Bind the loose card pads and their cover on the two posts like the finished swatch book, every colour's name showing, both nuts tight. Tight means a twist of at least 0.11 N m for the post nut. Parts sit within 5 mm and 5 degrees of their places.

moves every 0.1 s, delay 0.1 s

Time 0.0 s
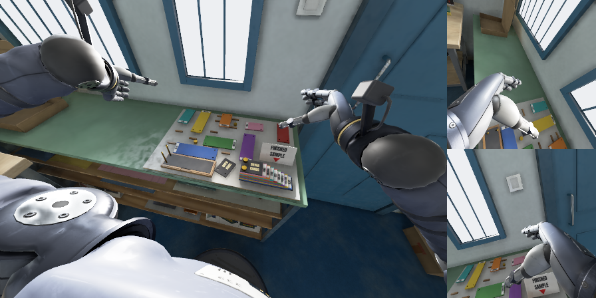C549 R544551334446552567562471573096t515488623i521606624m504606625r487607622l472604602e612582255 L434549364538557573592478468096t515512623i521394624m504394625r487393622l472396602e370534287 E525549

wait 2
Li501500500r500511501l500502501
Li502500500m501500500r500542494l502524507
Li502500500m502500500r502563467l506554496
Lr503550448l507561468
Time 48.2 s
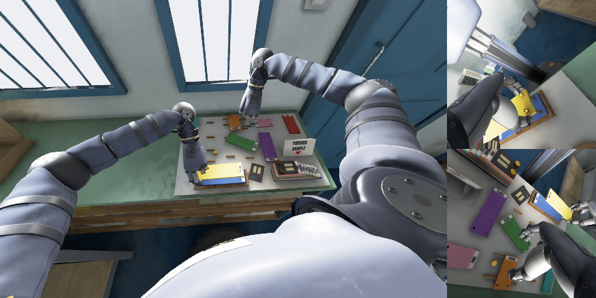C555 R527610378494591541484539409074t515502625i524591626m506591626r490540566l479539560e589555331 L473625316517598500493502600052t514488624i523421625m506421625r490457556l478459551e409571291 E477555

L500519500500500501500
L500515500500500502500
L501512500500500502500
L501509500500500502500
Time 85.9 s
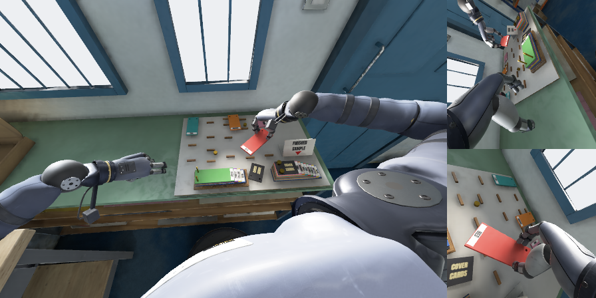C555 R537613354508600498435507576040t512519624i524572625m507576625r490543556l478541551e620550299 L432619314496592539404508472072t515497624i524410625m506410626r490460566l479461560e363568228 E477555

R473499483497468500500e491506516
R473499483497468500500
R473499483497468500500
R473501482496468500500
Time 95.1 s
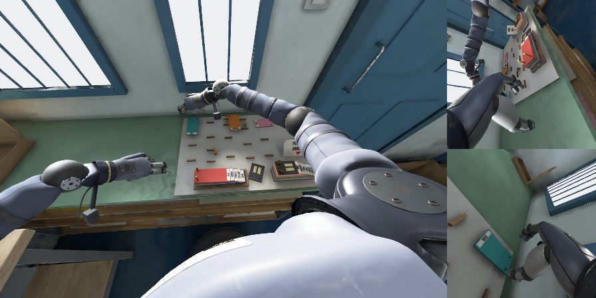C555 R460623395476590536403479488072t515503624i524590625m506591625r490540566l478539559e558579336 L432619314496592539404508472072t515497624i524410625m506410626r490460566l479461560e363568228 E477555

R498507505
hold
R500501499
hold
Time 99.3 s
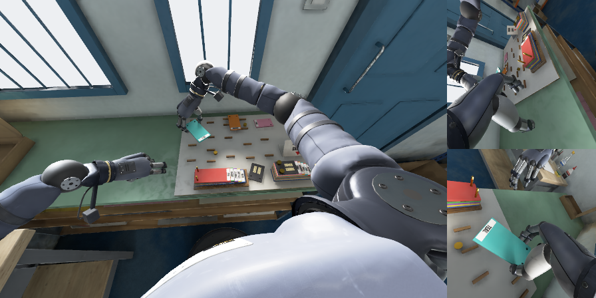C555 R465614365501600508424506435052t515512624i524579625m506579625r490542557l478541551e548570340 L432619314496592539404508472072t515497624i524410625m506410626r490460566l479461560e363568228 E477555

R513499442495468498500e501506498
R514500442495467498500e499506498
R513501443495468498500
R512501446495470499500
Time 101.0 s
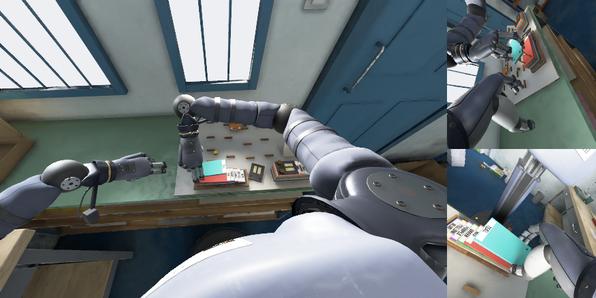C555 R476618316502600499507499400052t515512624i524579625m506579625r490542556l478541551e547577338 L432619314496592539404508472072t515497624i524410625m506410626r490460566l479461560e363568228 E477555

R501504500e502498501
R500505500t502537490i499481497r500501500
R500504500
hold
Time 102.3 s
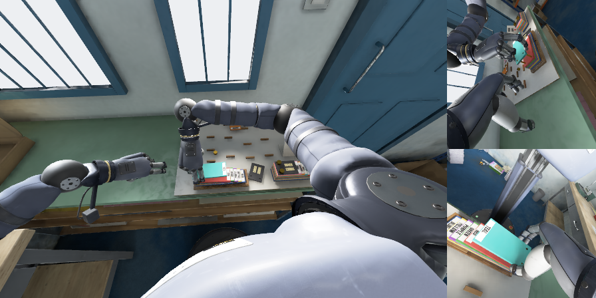C555 R476621316502600500505500400052t515513624i524579625m506579625r490543556l478541551e547577338 L432618314496592539404508472072t515497624i524410625m506410626r490460566l479461560e363568228 E477555

hold
R500502500500500501500
R500502500500500502500
R500502500500500503500
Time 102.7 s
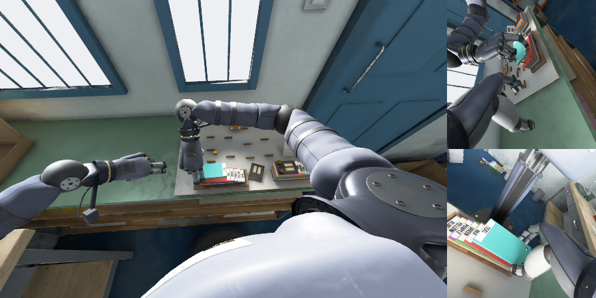C555 R476621316501600500505500400052t515513624i524579625m506579625r490543556l478541551e548578338 L432618314496592539404508472072t515497624i524410625m506410626r490460566l479461560e363568228 E477555

R500502500
hold
hold
hold
R500506500500499501500
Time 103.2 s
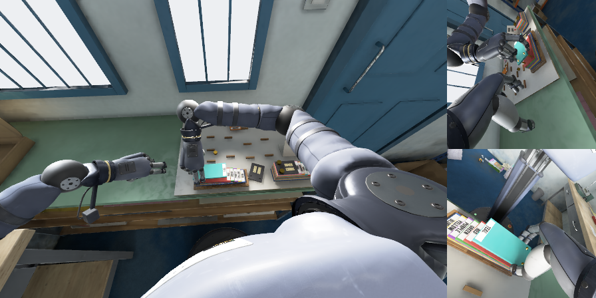C555 R476622316499600500505501400052t515513624i524579625m506579625r490543556l478541551e549578337 L432618314496592539404508472072t515497624i524410625m506410626r490460566l479461560e363568228 E477555

R500513499500499502500
R500515499500500503500
R500512500500500503500
R500507500
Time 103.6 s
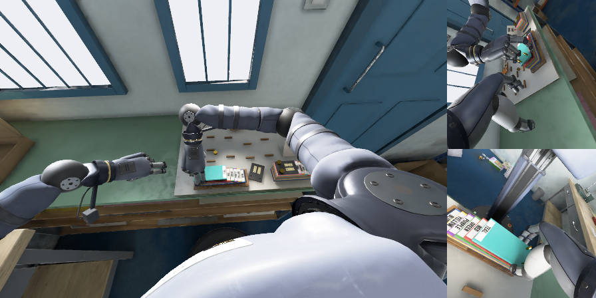C555 R476626316496600501506501400052t515513624i524579625m506579625r490543556l478541551e550581336 L432618314496592539404508472072t515497624i524410625m506410626r490460566l479461560e363568228 E477555

hold
hold
hold
Rt501519497i499490498m500491498
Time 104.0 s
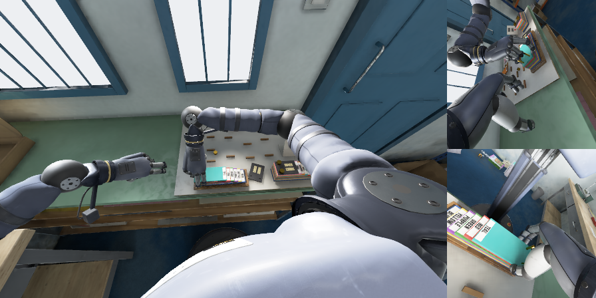C555 R476628316495600500506501400052t515513624i524579625m506579625r490543556l478541551e551582336 L432618314496592539404508472072t515497624i524410625m506410626r490460566l479461560e363568228 E477555

Rt500499500i500499500m500499500
Rt500499500i500502500m500501500
Rt500498500i500503500m500503500
Rt500498500i500504500m500504500
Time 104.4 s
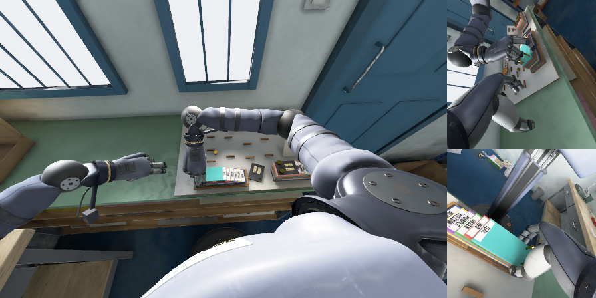C555 R476628316495600500506501400056t516510624i524581625m506581625r490543556l478541551e551582336 L432618314496592539404508472072t515497624i524410625m506410626r490460566l479461560e363568228 E477555

Rt500493500i500507500m500508500r500499502l500499501
Rt500492500i500508500m500508500r500500504l500498505
Rt499495500m500505500r500499504l500499504
Rt499499500i499502500
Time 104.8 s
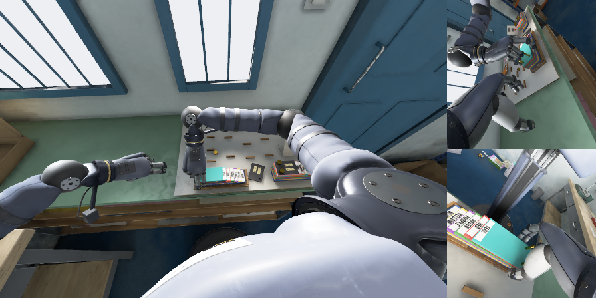C555 R476628316495600500506501400071t516503624i524589625m506589625r490542559l478540554e551582336 L432618314496592539404508472072t515497624i524410625m506410626r490460566l479461560e363568228 E477555

Rr500497504l501500502
R500494500t500501500r500498504
R500482500l500500502
R502475504500502501500r500500502l500500502
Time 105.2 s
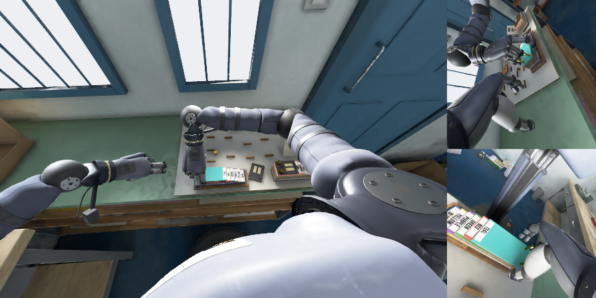C555 R476626316495600500506501400072t515503624i523590625m506590625r490540564l479540556e551581336 L432618314496592539404508472072t515497624i524410625m506410626r490460566l479461560e363568228 E477555

R505473512502507501500r500500502
R511481524504513502500l500500502
R517492536506520504500
R522502544507525505500
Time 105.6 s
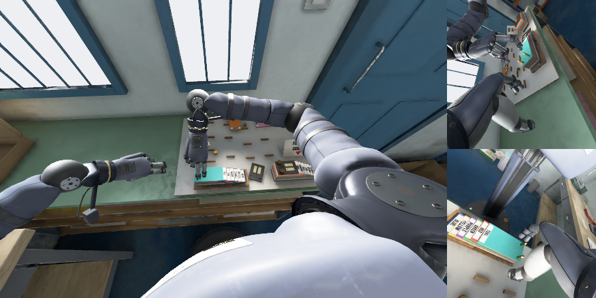C555 R479617324493600506492505400072t515503624i523590625m506590625r490540566l478540559e556577338 L432619314496592539404508472072t515497624i524410625m506410626r490460566l479461560e363568228 E477555

R523505548507526505500l501499501e543493492
R522506549506526506500e540493490
R521507548506526507500
R522507548505526507500
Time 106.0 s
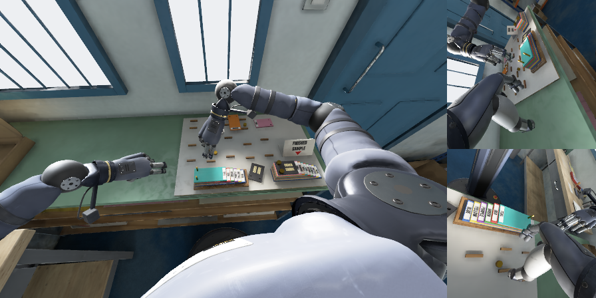C555 R489619345489598519454512412072t515503624i523590625m506590625r490540566l479539560e574574334 L432619314496592539404508472072t515497624i524410625m506410626r490460566l479461560e363568228 E477555

R522506548505526507500
R522506548505526508500
R522506548504525508500
R522506548503525508500
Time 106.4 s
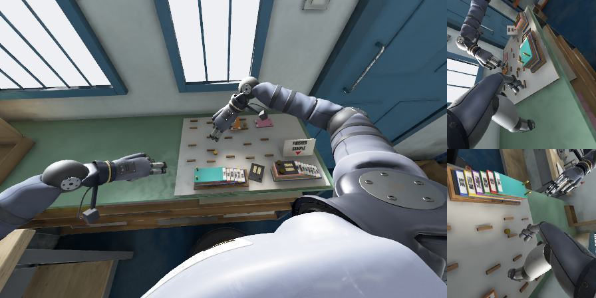C555 R499622366488595530422510438072t515503624i523590625m506590625r490540566l479539560e586574328 L432619314496592539404508472072t515497624i524410625m506410626r490460566l479461560e363568228 E477555

R521507548503525509500
R520507548503525509500e510501493
R520506547502524509500e506501496
R517504540502520507500
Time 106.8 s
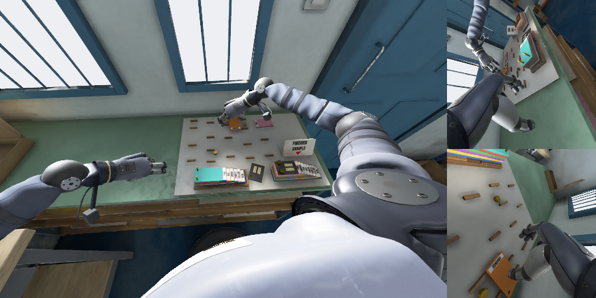C555 R508624387489592537404500471072t515503624i523590625m506590625r490540566l479539560e591574325 L432619314496592539404508472072t515497624i524410625m506410626r490460566l479461560e363568228 E477555

R512504529502515505500
R507503517501509504500
hold
hold
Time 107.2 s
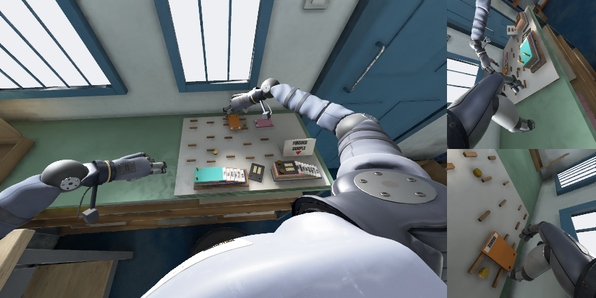C555 R514626398490591540401493490072t515503624i523590625m506590625r490540566l479539560e592575324 L432618314496592539404508472072t515497624i524410625m506410626r490460566l479461560e363568228 E477555

hold
hold
R499503503496500498500i500501500m500501500
R498507506490501496500
R497511509485501495500
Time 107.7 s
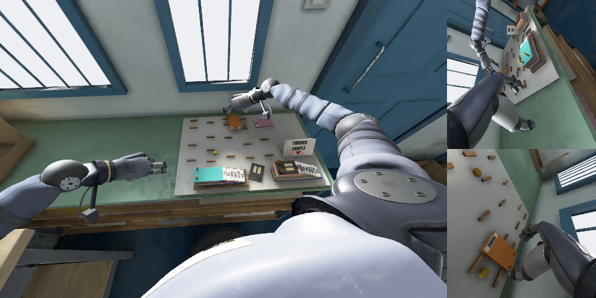C555 R513626399491592539401494490072t515503624i523590625m506590625r490540566l479539560e591576325 L432618314496592539404508472072t515497624i524410625m506410626r490460566l479461560e363568228 E477555

R497513510483501495500m500501500
R498513508485500495500
R498512506489500496500
R499512503494500498500
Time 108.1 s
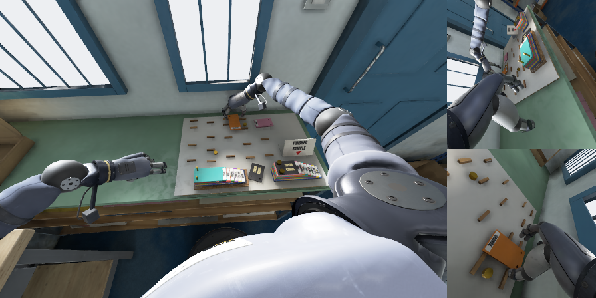C555 R513632402497599517400499492073t515503624i523591625m506591625r490540566l479539560e578576332 L432618314496592539404508472072t515497624i524410625m506410626r490460566l479461560e363567228 E477555

R500512501498500499500
R501512500499500499500
R500511500
R500507500
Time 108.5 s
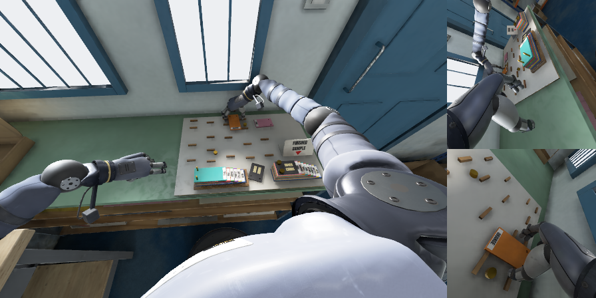C555 R513637402499599511400500492073t515503624i523591625m506591625r490540566l479539560e571577334 L432618314496592539404508472072t515497624i524410625m506410626r490460566l479461560e363568228 E477555

hold
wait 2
R500500500t500505500i500496500m500495500
hold
Rt500505500i500496500m500495500
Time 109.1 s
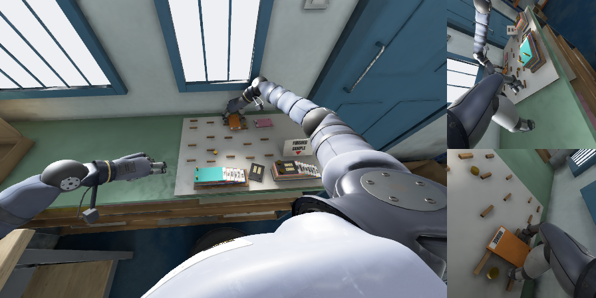C555 R513639403500599511400500492071t515504624i523590625m506590625r490540566l479539560e571578333 L432618314496592539404508472072t515497624i524410625m506410626r490460566l479461560e363568228 E477555

Rt500504500i500495500m500495500
Rt500504500m500495500
Rt500504500i500495500m500495500
Rt500504500i500495500m500495500
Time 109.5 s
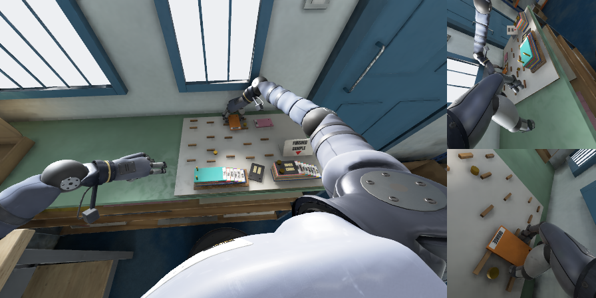C555 R513639403500599511400501492059t515510624i523584625m506583625r490540566l479539560e571578333 L432618314496592539404508472072t515497624i524410625m506410626r490460566l479461560e363568228 E477555

Rt500499500i500495500m501500500
Rt500505500i500498500m500498500
Rt501520497i500492499m500492498r500501498l500500498
Rt502534493i499486498m499485496r500500497
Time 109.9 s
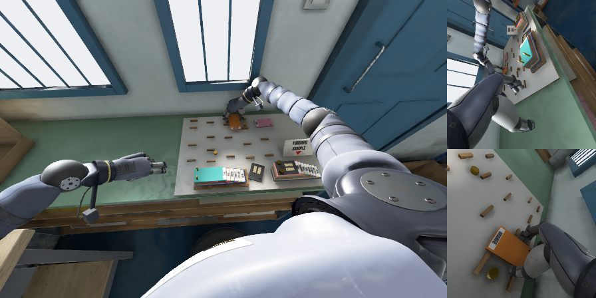C555 R513639402500599511400501492055t515511624i524580626m507581625r490540566l479539560e571578333 L432618314496592539404508472072t515497624i524410625m506410626r490460566l479461560e363568228 E477555

Rt503536491i499483497m499483495r500500497l501500497
Rt503537491i498480497m499481495r500500497
Rm500480495r500500497l501501497
Rr500500497
Rt503537490m500482495r500500497l500500498
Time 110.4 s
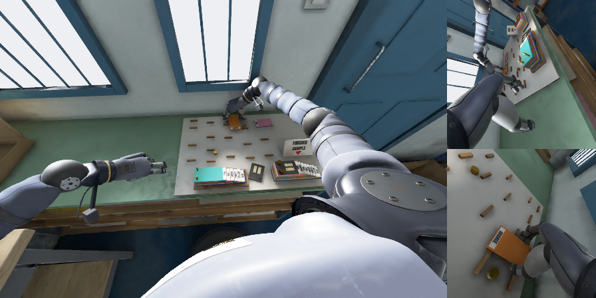C555 R513639402500599511400501492052t515513624i523580626m506580625r490540562l479539556e571578333 L432618314496592539404508472072t515497624i524410625m506410626r490460566l479461560e363568228 E477555

Rr500500497l500500498
hold
R500495498r499501498l500501498
R498484494500498500500
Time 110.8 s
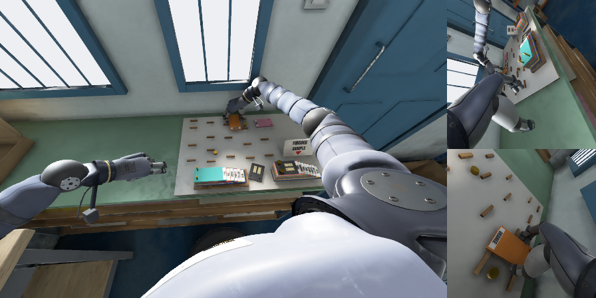C555 R513639402500599511400501492052t515513624i524579626m507580625r491540558l479540553e571578333 L432618314496592539404508472072t515497624i524410625m506410626r490460566l479461560e363568228 E477555

R494478484500492499500
R488479468499483498500r500501499l500501499e510491500
R483484455498477497500e509493499
R480486448498474497500e505496500
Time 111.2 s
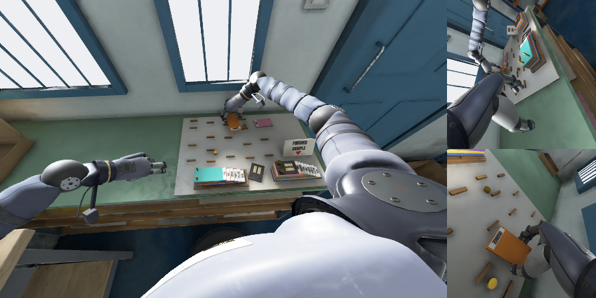C555 R510631395500599510402502479052t515513624i524579626m507580625r490541557l478541552e575576333 L432618314496592539404508472072t515497624i524410625m506410626r490460566l479461560e363568228 E477555

R479487446498472497500r500502499l500501499e501498500
R479487446498472497500e496498502
R478487445497472497500e491499504
R478488445497471497500e487500505
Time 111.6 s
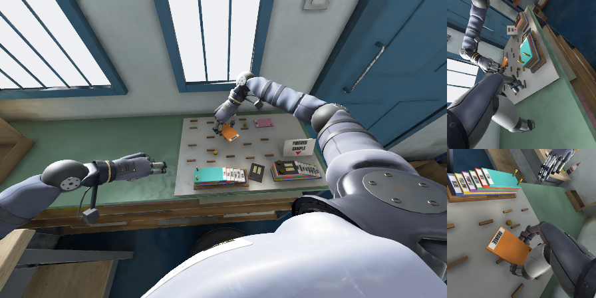C555 R500625370501600508422506438052t515513624i524579626m507580625r490543556l478542551e576574333 L432619314496592539404508472072t515497624i524410625m506410626r490460566l479461560e363568228 E477555

R479488445497471497500e484501505
R478487445497472498500e480501506
R478487445497472498500e476501506
R479487445497472498500e471501507
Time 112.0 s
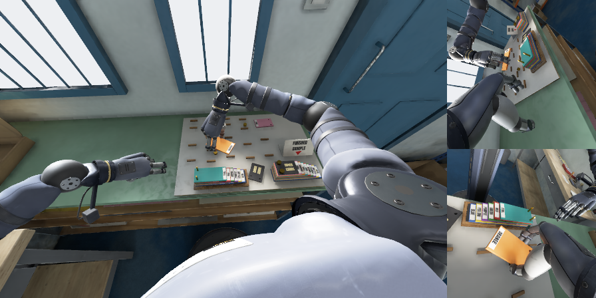C555 R490620346502600506454506411052t515513624i524579626m507580625r490543556l478542551e570574335 L432618314496592539404508472072t515497624i524410625m506410626r490460566l479461560e363567228 E477555

R479487447497473498500
R480489450497474498500
R484492458498478499500
R489496470498485499500
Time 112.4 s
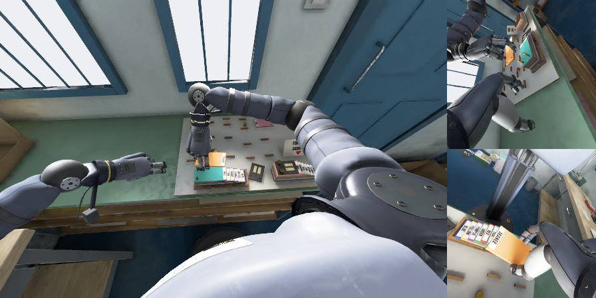C555 R481614324503600503493503400052t515513624i524579626m507580625r490543556l478542551e556575338 L432618314496592539404508472072t515497624i524410625m506410626r490460566l479461560e363568228 E477555

R493501481499491499500
R497507490499495500500
R499509496
hold
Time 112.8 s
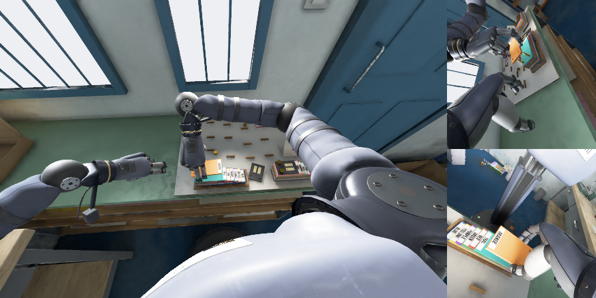C555 R479616317503600502505502400052t515513624i524579626m507580625r490543556l478542551e549576338 L432618314496592539404508472072t515497624i524410625m506410626r490460566l479461560e363567228 E477555

R500501500500500500500
R500500500
hold
R501501500
R502502500499500500500
R502502500498500500500
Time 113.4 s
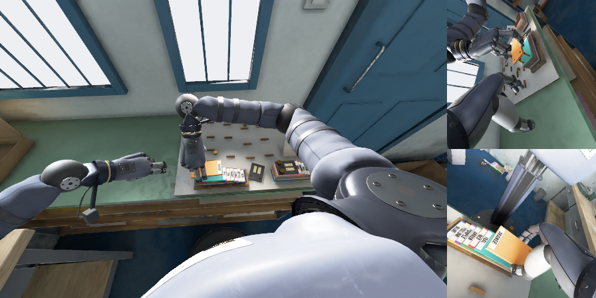C555 R479617317503600502505502400052t515513624i524579626m507580625r490543556l478542551e549577338 L432618314496592539404508472072t515497624i524410625m506410626r490460566l479461560e363567228 E477555

R501503500
R501504500
R500505500
R500504501
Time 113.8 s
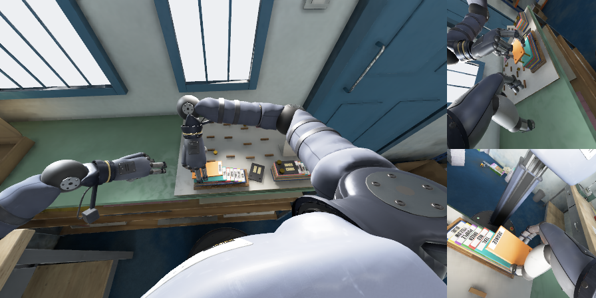C555 R479618316503600500505500400052t515513624i524579626m507580625r490543556l478542551e550578337 L432618314496592539404508472072t515497624i524410625m506410626r490460566l479461560e363567228 E477555

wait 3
R500500499
hold
R499501499
R499502500
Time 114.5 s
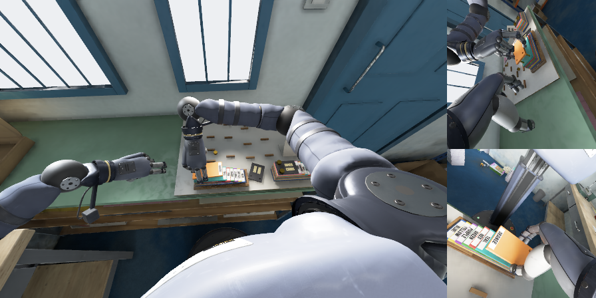C555 R479619316503600500505500400052t515513624i524579626m507580625r490543556l478542551e550579337 L432618314496592539404508472072t515497624i524410625m506410626r490460566l479461560e363567228 E477555

R500503500
hold
R500502500
R500501499500500501500
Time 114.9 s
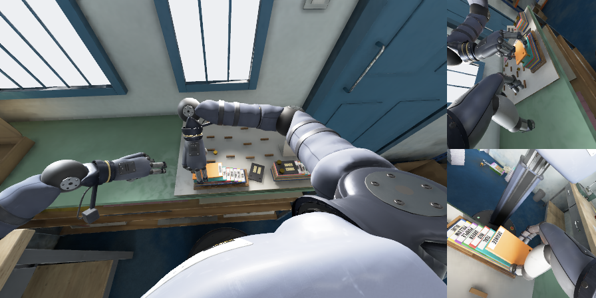C555 R479620316503600500505500400052t516513624i524580626m507580625r490543556l478542551e550579337 L432618314496592539404508472072t515497624i524410625m506410626r490460566l479461560e363567228 E477555

R500502499500500502500
R501502500500500503500
R501502500
hold
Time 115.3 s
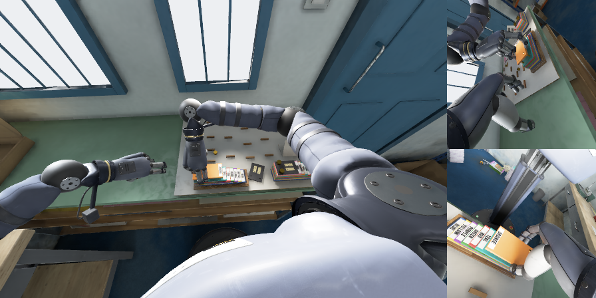C555 R479621316501600500505500400052t516513624i524580626m507580625r490543556l478542551e551580337 L432618314496592539404508472072t515497624i524410625m506410626r490460566l479461560e363568228 E477555

hold
hold
R500504500500499502500
R500509500500499504500
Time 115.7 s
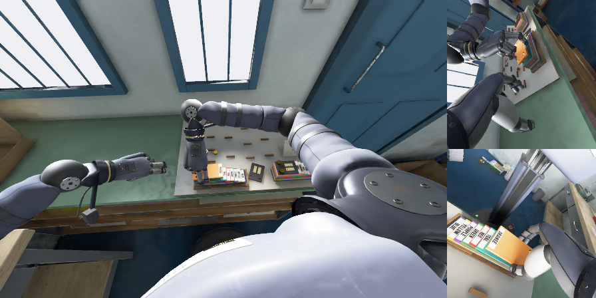C555 R479622316499600500505500400052t516513624i524580626m507580625r490543556l478542551e551580337 L432618314496592539404508472072t515497624i524410625m506410626r490460566l479461560e363568228 E477555

R501510500500500504500
R501509500500500503500
R500506501500499502500
hold
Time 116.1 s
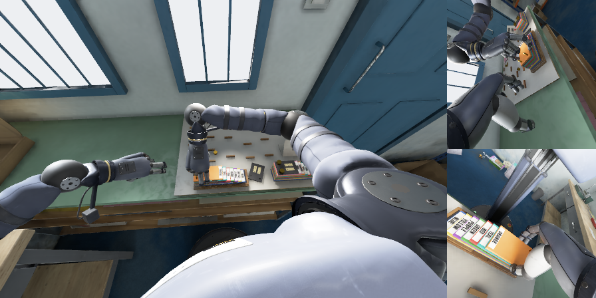C555 R479626316494600500506501400052t516513624i524580626m507580625r490543556l478542551e554582335 L432618314496592539404508472072t515497624i524410625m506410626r490460566l479461560e363567228 E477555

hold
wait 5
Rt500519497i499490498m499491498
Rt500501500i500499500m500499500
Rt500499500i500502500m500501500
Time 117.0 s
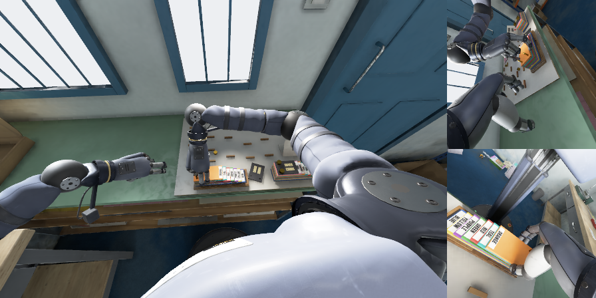C555 R479626317494600500507501400052t516513624i523580626m507580625r490543556l478542551e554582335 L432618314496592539404508472072t515497624i524410625m506410626r490460566l479461560e363567228 E477555

Rt500498500i500503500m500503500
Rt500497500i500504500m500503500
Rt500492500i500507500m500508500r500499502l500499501
R500500500t500491500i500507500m500508500r500497503l501497503
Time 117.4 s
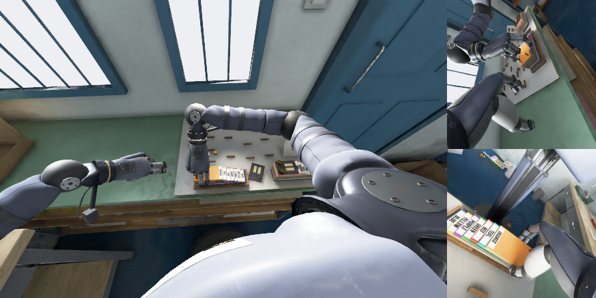C555 R479626317494600500507501400059t516510624i524583626m507583625r490543556l478542551e554582335 L432618314496592539404508472072t515497624i524410625m506410626r490460566l479461560e363567228 E477555

Rt499495500m500505500r500498506l500499504
Rt499499500r500499504l500499503
Rl501499506
R500493500t500501500r500500502
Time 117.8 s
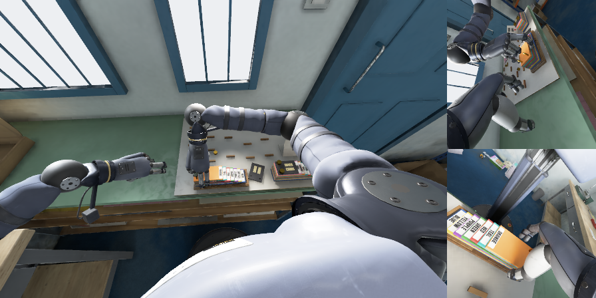C555 R479626317494600500507501400073t515502625i524590626m507590625r490540561l478540554e554582335 L432618314496592539404508472072t515497624i524410625m506410626r490460566l479461560e363567228 E477555

R500482500
R505476505501506501500t500501500r500500502e510486505
R514478513502516501500r500500502
R522486522503526501500r500500502
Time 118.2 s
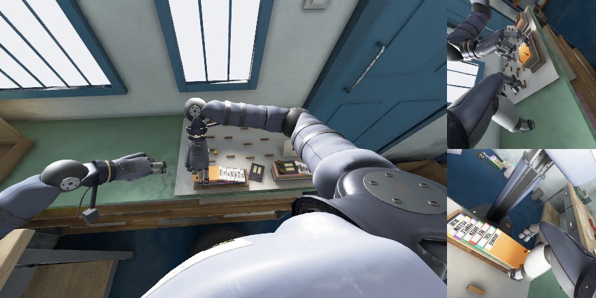C555 R480620318493600501503502400072t515503625i524590626m507590625r490540563l479539559e556579337 L432618314496592539404508472072t515497624i524410625m506410626r490460566l479461560e363568228 E477555

R528497528504533502500r500500502
R531503530505536503500
R532504531505536505500
R531504531505536506500
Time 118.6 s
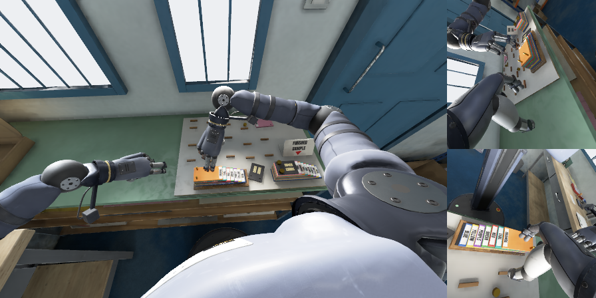C555 R491617329493599511459507409072t515503625i524590626m507590625r490540566l479539559e577576332 L432619314496592539404508472072t515497624i524410625m506410626r490460566l479461560e363568228 E477555

R531505531504536506500
R532505531504536507500
R532505532504536507500
R531505532504536508500
